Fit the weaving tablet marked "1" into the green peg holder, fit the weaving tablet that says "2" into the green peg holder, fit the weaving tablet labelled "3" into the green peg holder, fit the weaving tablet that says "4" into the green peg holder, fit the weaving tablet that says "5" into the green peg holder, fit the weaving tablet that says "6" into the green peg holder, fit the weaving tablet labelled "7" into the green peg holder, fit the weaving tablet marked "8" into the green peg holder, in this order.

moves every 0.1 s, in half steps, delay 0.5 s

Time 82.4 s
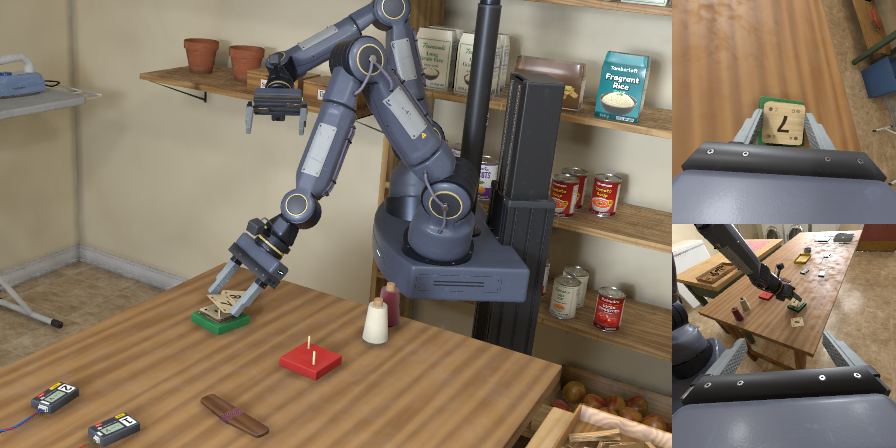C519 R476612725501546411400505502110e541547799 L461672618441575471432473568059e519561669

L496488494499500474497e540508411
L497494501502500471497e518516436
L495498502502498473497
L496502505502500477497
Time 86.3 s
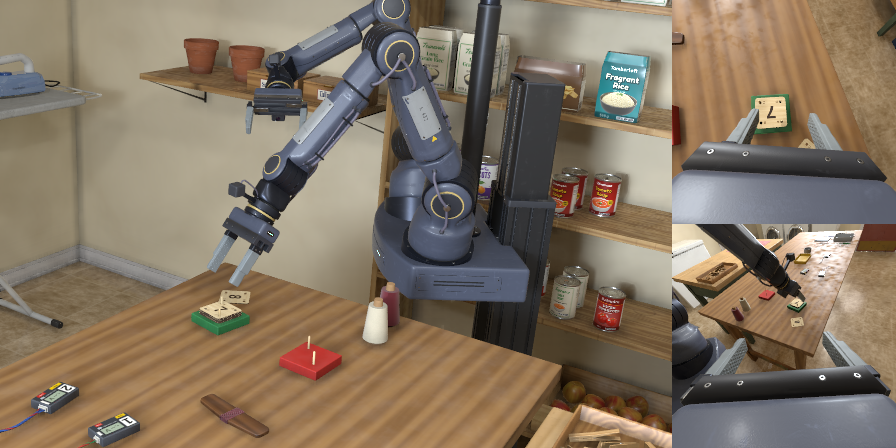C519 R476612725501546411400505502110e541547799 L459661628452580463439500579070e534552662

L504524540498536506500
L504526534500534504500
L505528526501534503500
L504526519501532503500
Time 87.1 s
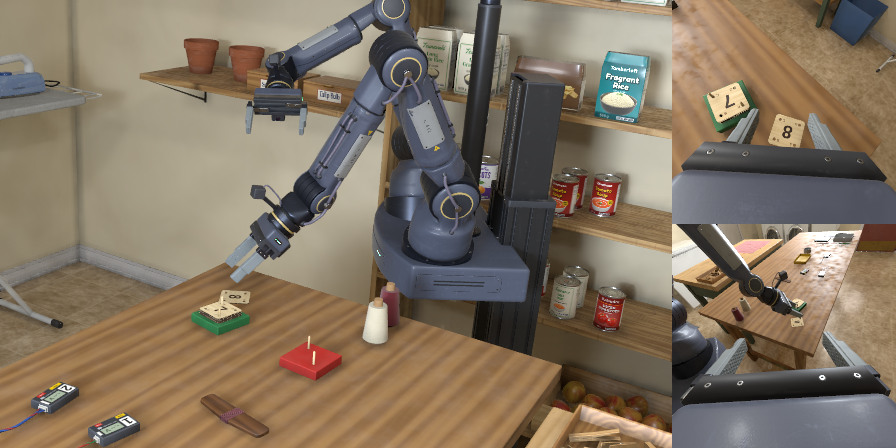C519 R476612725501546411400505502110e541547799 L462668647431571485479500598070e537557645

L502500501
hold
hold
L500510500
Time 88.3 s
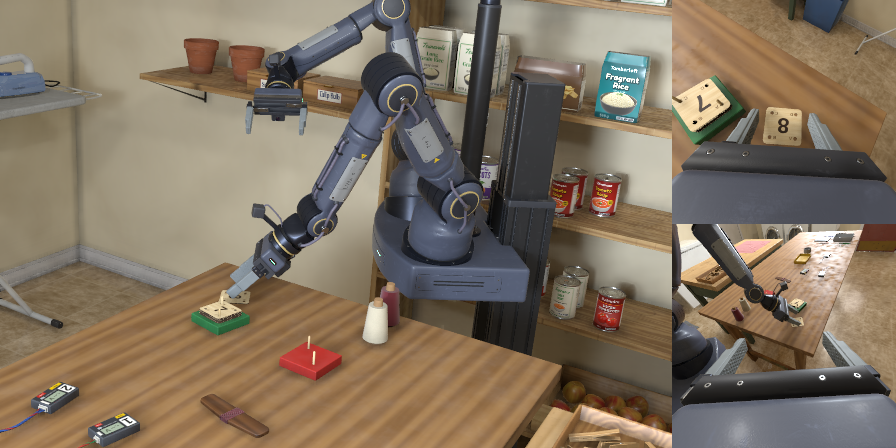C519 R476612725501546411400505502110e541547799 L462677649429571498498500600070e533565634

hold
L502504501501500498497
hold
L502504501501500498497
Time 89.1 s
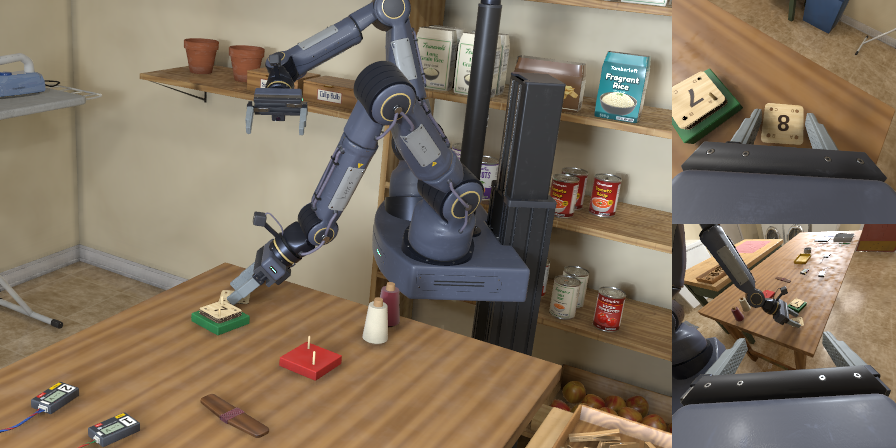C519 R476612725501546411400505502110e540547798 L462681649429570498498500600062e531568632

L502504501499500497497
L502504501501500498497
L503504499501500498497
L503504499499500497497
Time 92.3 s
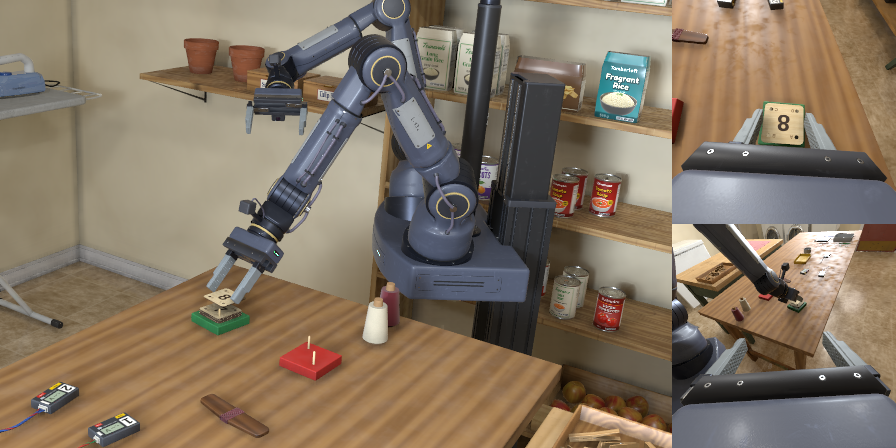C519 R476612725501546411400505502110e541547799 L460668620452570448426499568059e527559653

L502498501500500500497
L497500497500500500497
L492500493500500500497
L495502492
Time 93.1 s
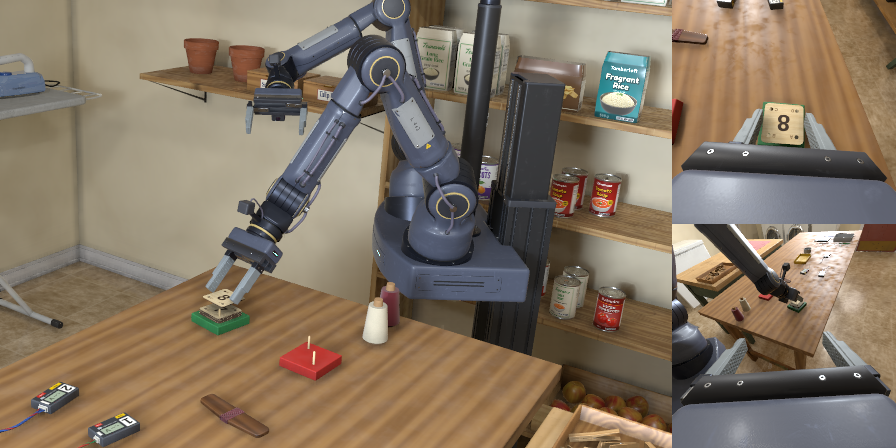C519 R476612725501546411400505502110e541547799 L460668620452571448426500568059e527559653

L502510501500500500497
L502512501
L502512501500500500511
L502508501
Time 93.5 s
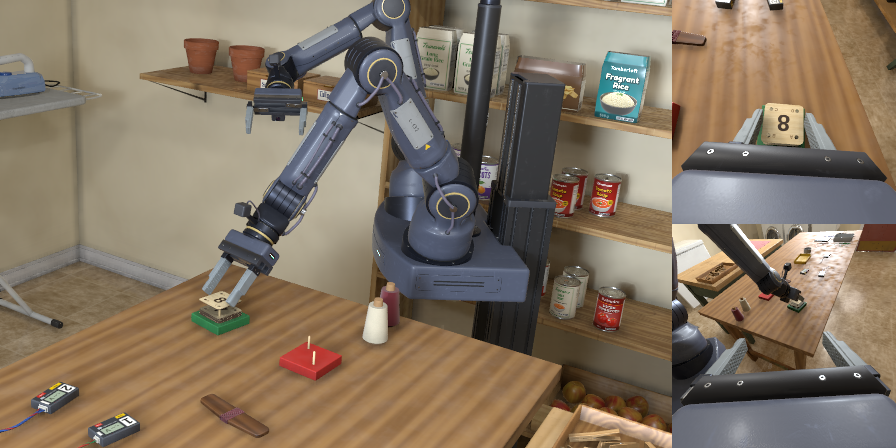C519 R476612725501546411400505502110e541547799 L458669618452570448426500568059e526560653

hold
L502500501
hold
hold
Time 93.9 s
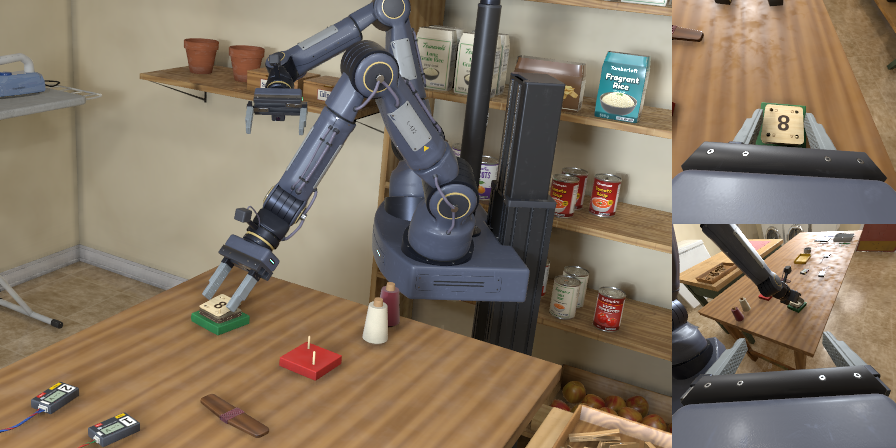C519 R476612725501546411400505502110e541547799 L459672618452570448426500568059e524562652

hold
hold
hold
L504480501
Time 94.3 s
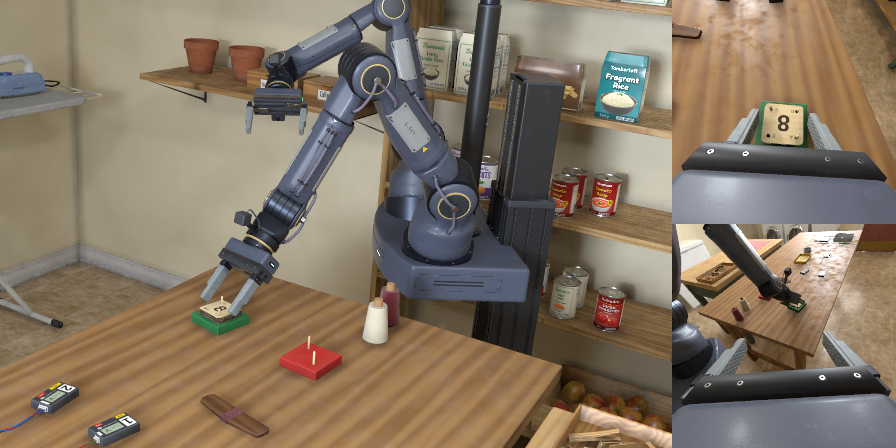C519 R476612725501546411400505502110e541547799 L459673618452570448426500568070e523563652

L507458503
L518434509
L527416513
L536412518
L541414522
L546416524
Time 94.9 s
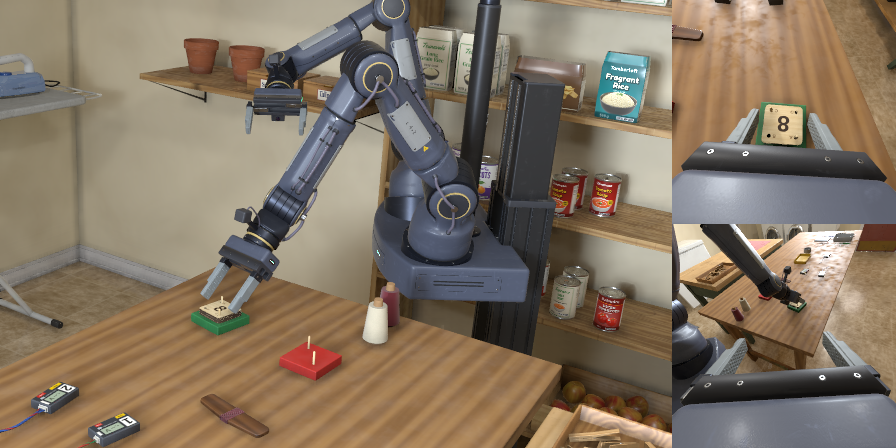C519 R476612725501546411400505502110e541547799 L459671619452570448426500568070e524562652

L547424522
L534444517
L520468510
L509486504
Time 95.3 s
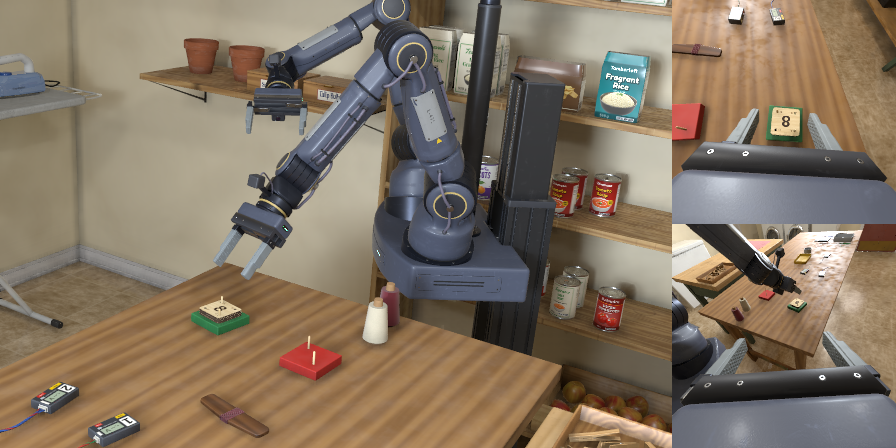C519 R476612725501546411400505502110e541547799 L465653622452570448426500568070e539552655

hold
L502498501
hold
hold
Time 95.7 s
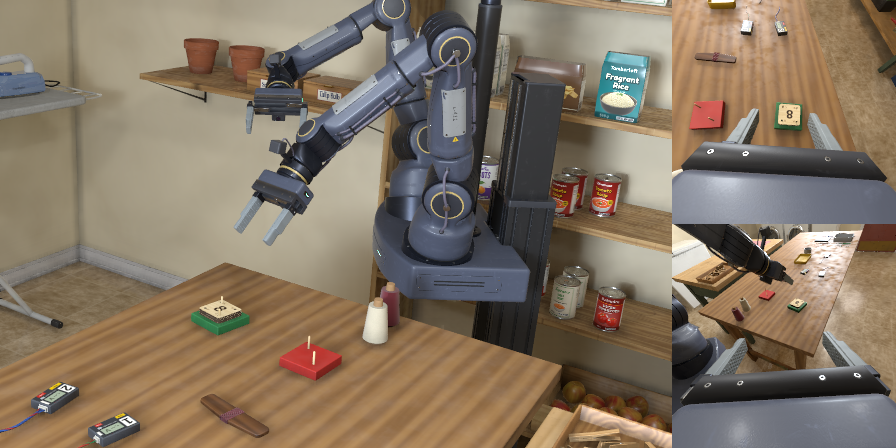C519 R476612725501546411400505502110e540547799 L473639626452570448427500568070e559546653

hold
hold
hold
hold
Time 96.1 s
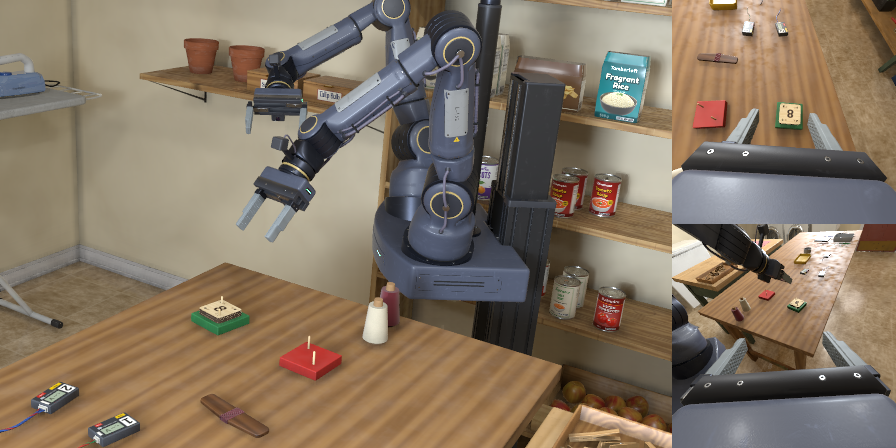C519 R476612725501546411400505502110e540547798 L474638626452570448426500568070e561546653

hold
hold
hold
hold
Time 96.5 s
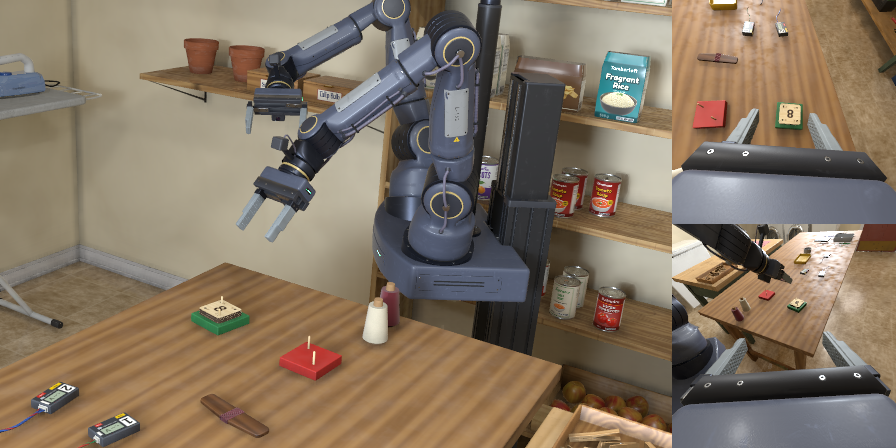C519 R476612725501546411400505502110e540547799 L474638626452570448426500568070e561546653

done
